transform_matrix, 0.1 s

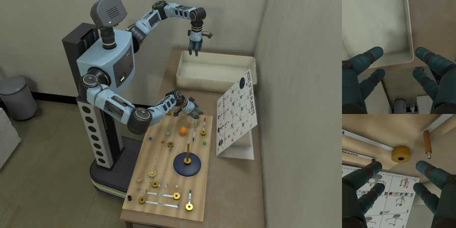R 492 98 56, 48 47 -74, -70 72 0, 46, tips 18 -31 131, 19 31 131, -19 30 131, -19 -30 131. L 387 371 272, 0 0 -100, 0 -100 0, 43, tips 19 30 131, 19 -29 131, -19 -29 131, -19 29 131. Base. Camera 738 -1008 1175, -24 66 -71, 94 34 0
right matrix: -0.533 -0.697 0.479 0.492 -0.519 0.717 0.465 0.098 -0.668 -0.001 -0.744 0.056; gripper: 0.046; thumb: 0.018 -0.031 0.131; index: 0.019 0.031 0.131; middle: -0.019 0.030 0.131; ring: -0.019 -0.030 0.131
left matrix: 1.000 0.000 -0.003 0.387 0.000 -1.000 -0.002 0.371 -0.003 0.002 -1.000 0.272; gripper: 0.043; thumb: 0.019 0.030 0.131; index: 0.019 -0.029 0.131; middle: -0.019 -0.029 0.131; ring: -0.019 0.029 0.131
base: 0.000 0.000 0.000

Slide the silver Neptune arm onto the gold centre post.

right matrix: -0.533 -0.697 0.479 0.493 -0.519 0.717 0.465 0.100 -0.668 -0.001 -0.744 0.053; gripper: 0.043; index: 0.019 0.029 0.131; middle: -0.019 0.028 0.131; ring: -0.019 -0.028 0.131
left matrix: 1.000 0.000 -0.002 0.387 0.000 -1.000 -0.001 0.372 -0.002 0.001 -1.000 0.271; index: 0.019 -0.029 0.132; middle: -0.019 -0.029 0.132; ring: -0.019 0.029 0.132
